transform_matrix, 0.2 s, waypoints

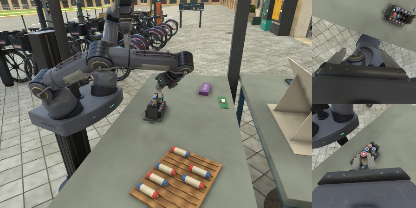R 475 93 166, -66 33 -67, 45 89 0, 20. L 201 242 323, 0 -1 -100, 48 -88 1, 110. Base. Camera 895 -699 529, -44 78 -45, 88 47 -4
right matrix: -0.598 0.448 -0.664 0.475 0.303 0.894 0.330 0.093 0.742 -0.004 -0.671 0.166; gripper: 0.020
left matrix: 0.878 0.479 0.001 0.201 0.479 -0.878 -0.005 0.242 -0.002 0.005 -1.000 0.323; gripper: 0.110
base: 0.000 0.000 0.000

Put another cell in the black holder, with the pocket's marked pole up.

right matrix: -0.454 0.494 -0.741 0.454 0.258 0.869 0.422 0.132 0.853 0.001 -0.522 0.146; gripper: 0.000
left matrix: 0.879 0.477 -0.007 0.200 0.477 -0.879 -0.001 0.241 -0.006 -0.003 -1.000 0.323
